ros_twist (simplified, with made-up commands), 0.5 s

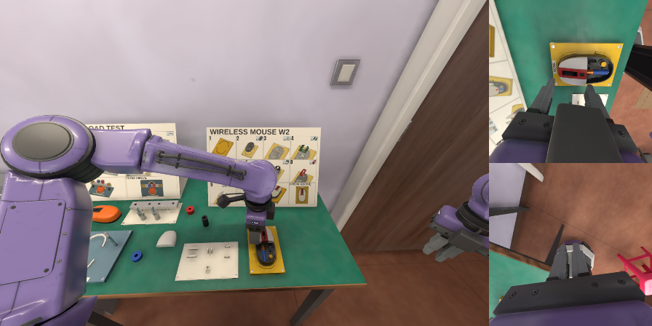R 435 -405 912, 0 0 -100, -60 -80 0, 12. L 411 50 884, 1 0 -100, -100 -8 -1, 59. Base. Camera 135 19 1336, 78 18 -59, 22 -97 0

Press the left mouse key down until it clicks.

right_twist: {linear: {x: 0.000, y: 0.000, z: 0.000}, angular: {x: 0.00, y: 0.00, z: 0.00}}
right_gripper: {position: 0.012}
left_twist: {linear: {x: 0.044, y: 0.013, z: -0.012}, angular: {x: 0.00, y: 0.00, z: 0.33}}
left_gripper: {position: 0.059}
cmd_vel: {linear: {x: 0.000, y: 0.000}, angular: {z: 0.000}}
